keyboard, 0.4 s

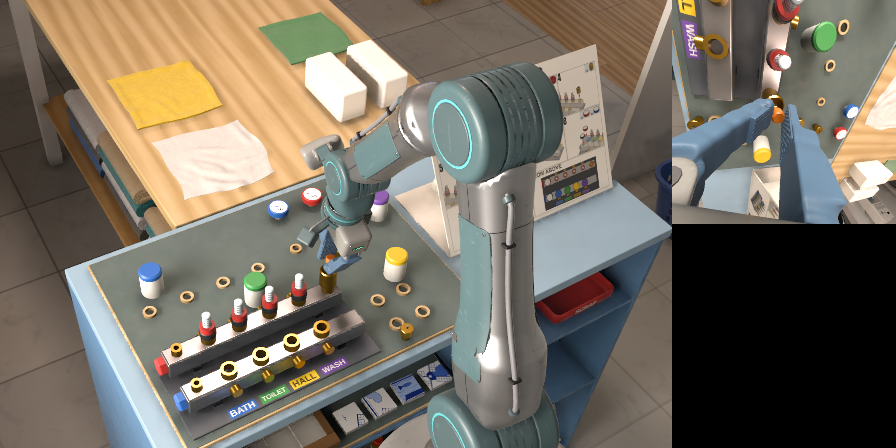R 41 1037 970, -12 96 24, -41 -27 87, 14. Base. Camera 1172, 4 70 71, 100 -5 0

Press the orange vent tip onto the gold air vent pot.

> a2 f4 s1 x6
